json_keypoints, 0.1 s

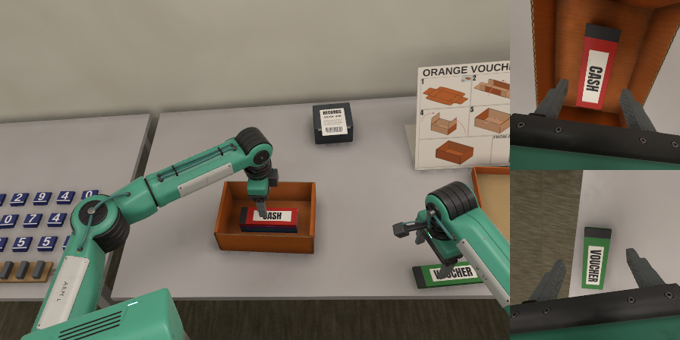R 372 -553 120, 0 1 -100, 98 20 0, 84. L 608 -195 121, -1 0 -100, 97 -23 -1, 72. Base. Camera -92 -222 1070, 65 3 -76, -11 -98 -14
{"right": {"points": [372.0, -554.2, 239.6, 320.9, -563.2, 119.5, 423.0, -542.9, 119.6]}, "left": {"points": [608.9, -194.6, 241.0, 652.6, -205.8, 120.7, 562.9, -184.6, 121.4]}, "base": [0.0, 0.0, 0.000]}

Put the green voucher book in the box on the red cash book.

{"right": {"points": [359.9, -613.9, 222.2, 307.2, -610.9, 102.5, 411.2, -615.9, 101.9]}, "left": {"points": [608.9, -194.6, 241.3, 652.6, -205.6, 120.9, 562.9, -184.5, 121.7]}, "base": [-0.1, 0.0, 0.000]}
